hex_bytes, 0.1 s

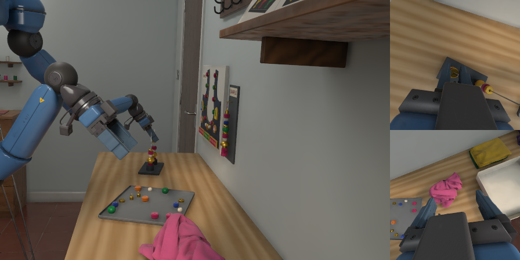R -156 199 889, 70 71 -2, -3 0 -100, 94. L -184 367 1876, 55 82 14, 25 -1 -97, 22. Camera 515, 1 16 99, 100 -5 0

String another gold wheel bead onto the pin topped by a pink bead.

8008008008008008000007D780184682580A7FCA1C
